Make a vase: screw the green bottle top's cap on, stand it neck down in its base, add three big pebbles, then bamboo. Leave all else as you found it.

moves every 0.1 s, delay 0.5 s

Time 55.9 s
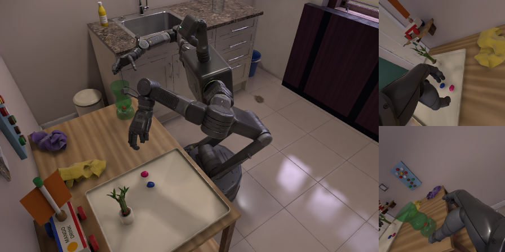C543 R412697577514527405401497485096t515488623i521604625m504607625r487607622l472603603e488688678 L455697429499600497529504596047t515484624i524423625m507423625r490460566l479461559e531656415

L506523486
L502513496
hold
hold
hold
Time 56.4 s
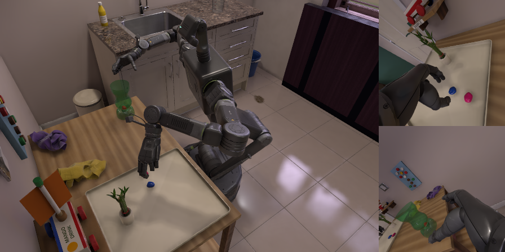C543 R412697576514527405401497485096t515488623i521604625m504607625r487607622l472603603e488688678 L463713408499600496520504598047t515484624i524423625m507423625r490460566l479461559e544670411

hold
hold
Le500496501
L499499500
hold
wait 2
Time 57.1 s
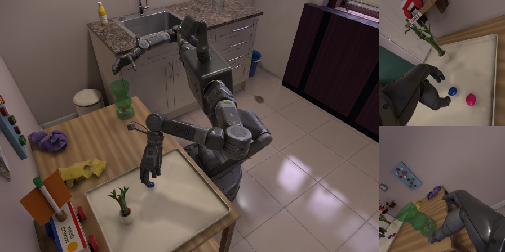C543 R412697577514527405401497485096t515488623i521604625m504607625r487607622l472603603e488688678 L463716407499600495520505598047t515484624i524423625m507423625r490460566l479461559e545672410

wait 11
L500500500i500501500
L500507500t500498500m500501500
L500515500t500494500i500503500m500503500r500500499l500500499
L500524500t500499500i500501500m499500500r500500501l500500501
L500527500t500495500i500503500m500502500r500499500l501500500
L500526500t500501500i500501500m500500501r500500501l500500501
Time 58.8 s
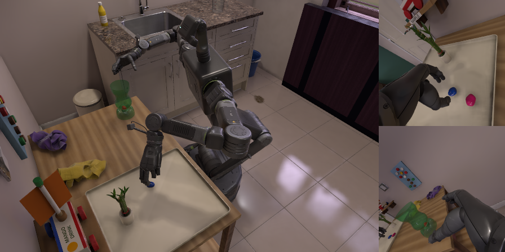C543 R412697577514527405401497485096t515488623i521604625m504607625r487607622l472603603e488688678 L463716407499600495520505598046t515484624i524423625m507423625r490460566l479461559e545670411

L500520500t500496500i500502500m500502500r500500499l500500499
L500511500t500501500i500499500m500501500r499500500l500500501
Ll501500500
Li500499500r500500501
Lt500498500i500503500m500503500
